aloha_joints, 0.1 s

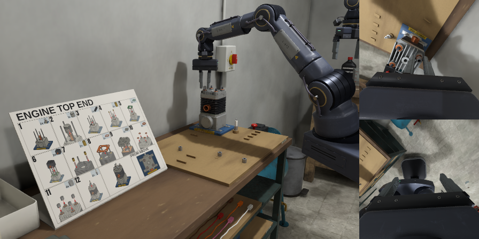R joints -14 5 20 99 -18 88 36, 341 -125 1210, 0 0 -100, 0 -100 0, 110. L joints 6 41 -28 55 0 79 124, 556 447 1072, -1 0 -100, 50 87 0, 21. Torso joints 575. Base. Camera -724 959 1298, 92 -28 -27, -29 -96 0
[0.103, 0.717, -0.491, 0.953, -0.001, 1.377, 2.164, 0.19, -0.245, 0.084, 0.345, 1.732, -0.317, 1.534, 0.636, 1.00, 0.575, 0.000, 0.000, 0.000]

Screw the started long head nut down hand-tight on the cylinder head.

[0.102, 0.719, -0.493, 0.953, 0.001, 1.376, 2.181, 0.00, -0.245, 0.084, 0.345, 1.732, -0.317, 1.534, 0.636, 1.00, 0.575, 0.000, 0.000, 0.000]
